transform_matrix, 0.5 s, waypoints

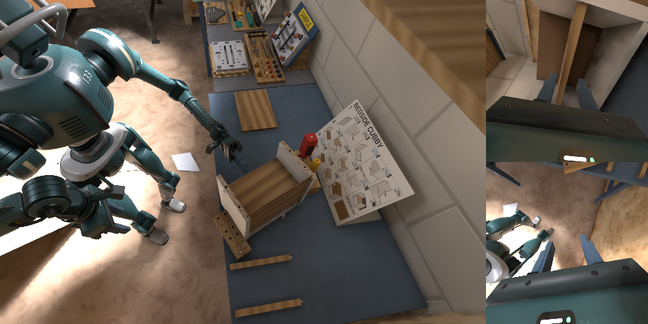R 380 -237 1129, 12 16 -98, 81 -59 0, 50. L 586 132 952, 81 -59 0, 0 0 -100, 40. Base. Camera 740 -296 1712, -19 50 -85, 93 36 1
right matrix: 0.579 0.807 0.117 0.380 0.792 -0.591 0.158 -0.237 0.196 0.001 -0.981 1.129; gripper: 0.050
left matrix: -0.585 -0.001 0.811 0.586 -0.811 0.003 -0.585 0.132 -0.002 -1.000 -0.003 0.952; gripper: 0.040
base: 0.000 0.000 0.000

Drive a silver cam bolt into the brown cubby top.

right matrix: 0.579 0.807 0.117 0.380 0.791 -0.591 0.158 -0.237 0.196 0.001 -0.981 1.129
left matrix: -0.585 -0.001 0.811 0.682 -0.811 -0.005 -0.585 0.071 0.005 -1.000 0.002 0.957
